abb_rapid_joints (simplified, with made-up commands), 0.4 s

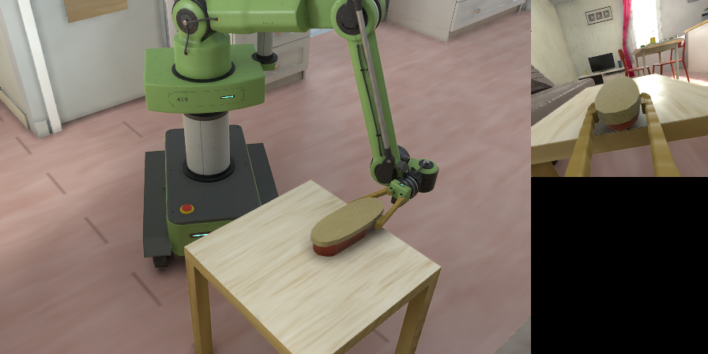R joints -53 79 160 -88 112 91, 620 378 480, 52 -86 -4, -86 -52 0, 78. Torso joints 7. Camera 1612 -72 1384, -79 14 -60, 16 99 2
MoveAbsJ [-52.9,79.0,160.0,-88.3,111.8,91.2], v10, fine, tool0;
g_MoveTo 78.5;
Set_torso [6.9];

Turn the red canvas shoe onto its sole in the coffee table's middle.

MoveAbsJ [-52.4,75.9,159.7,-88.3,111.3,91.2], v80, fine, tool0;
g_MoveTo 68.8;
